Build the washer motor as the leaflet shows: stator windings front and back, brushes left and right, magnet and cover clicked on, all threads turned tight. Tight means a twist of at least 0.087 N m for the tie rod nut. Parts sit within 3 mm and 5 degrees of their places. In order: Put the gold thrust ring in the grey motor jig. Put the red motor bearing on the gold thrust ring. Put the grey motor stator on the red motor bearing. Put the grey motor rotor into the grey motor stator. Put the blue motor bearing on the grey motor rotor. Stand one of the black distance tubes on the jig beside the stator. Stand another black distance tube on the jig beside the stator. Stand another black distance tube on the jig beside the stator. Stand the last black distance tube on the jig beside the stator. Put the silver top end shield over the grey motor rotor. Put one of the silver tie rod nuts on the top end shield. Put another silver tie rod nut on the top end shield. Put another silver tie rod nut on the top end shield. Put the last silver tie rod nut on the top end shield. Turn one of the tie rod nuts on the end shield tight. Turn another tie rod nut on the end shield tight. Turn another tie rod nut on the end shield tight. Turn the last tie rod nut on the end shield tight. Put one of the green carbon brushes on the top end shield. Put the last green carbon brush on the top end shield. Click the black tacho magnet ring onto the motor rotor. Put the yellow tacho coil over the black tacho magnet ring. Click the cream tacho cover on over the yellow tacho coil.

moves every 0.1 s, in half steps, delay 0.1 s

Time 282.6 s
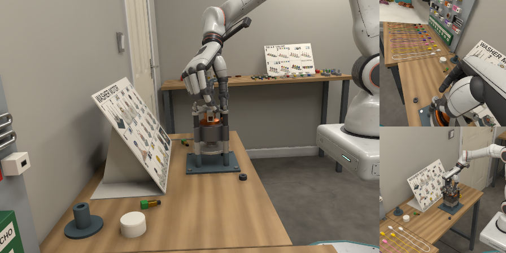C516 R517544457524594475428500431010t515543677i522585678m509562606r486557594l469556584e613443472

R551502522t508506499
R519500549t504504499
R483498547t501501500
R456500515
R456500475i500492499
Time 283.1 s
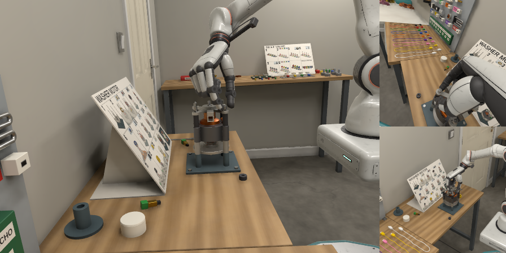C516 R521544462523594475427499431008t522547676i522590679m509562606r486557594l469556584e616442472

R485500449t499500500i499498500
R522498454
R547498487i500501500
R549502524t508507499
R517500547
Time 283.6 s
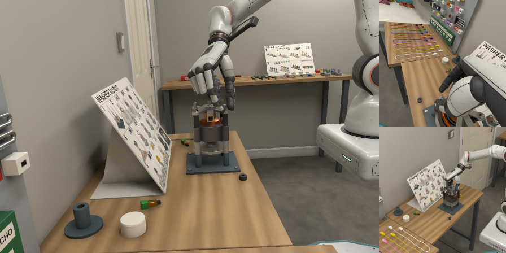C516 R523544456523594475428500431007t520545677i522586678m509562606r486557594l469556584e617442471

R481498546t501501500
R456500515t499500500
R458500476i500493498
R487500450
R522498454i500499500
